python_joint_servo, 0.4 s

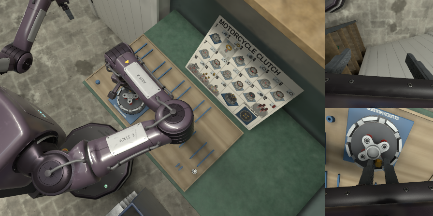R joints 93 33 -108 110 -73 -4 155, 411 -109 110, 0 0 -100, -20 98 0, 19. L joints 25 12 8 86 17 -114 -58, 545 370 126, 0 1 -100, 50 87 0, 110. Torso joints 829. Base. Camera 221 -412 1056, 21 15 -97, 60 -80 1
right.servo_j([1.626, 0.573, -1.893, 1.927, -1.282, -0.063, 2.707])
right.gripper.move(0.019)
left.servo_j([0.444, 0.206, 0.143, 1.504, 0.294, -1.988, -1.012])
left.gripper.move(0.110)
torso.move(0.829)
base.move(0.000, 0.000, 0.000)

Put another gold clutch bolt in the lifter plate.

right.servo_j([1.700, 0.642, -1.914, 2.008, -1.289, -0.022, 2.470])
left.servo_j([0.445, 0.207, 0.141, 1.507, 0.294, -1.992, -1.011])
torso.move(0.828)
